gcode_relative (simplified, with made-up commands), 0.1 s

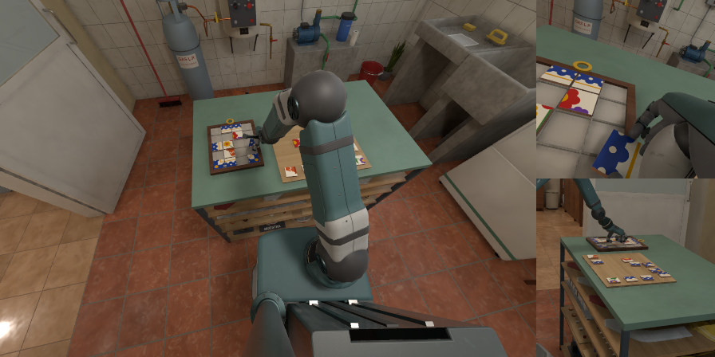R 605 232 42, 4 36 -93, 99 -10 0, 29, tips 16 16 109, 16 77 107, 6 45 65. Base. Camera 7 172 723, 50 -1 -87, -2 -100 0

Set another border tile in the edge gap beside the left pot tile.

G91 G1 X-4.8 Y21.8 Z-0.8 A0.2 B0.1 C2.2 S14.0
